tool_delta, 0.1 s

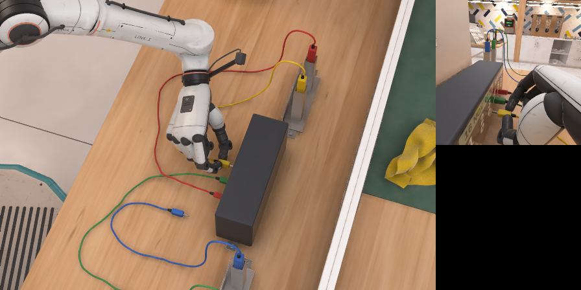R -25 1462 793, 39 79 -47, -44 -28 -85, 0, tips 25 51 154, 27 79 157, 9 64 89, -14 62 79, -31 60 72. Base. Camera 2305, -2 86 50, 100 2 0

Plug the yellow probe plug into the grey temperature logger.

R504499502500500500500t501509496i502490495m500500499r500500500l500500499 B500500500
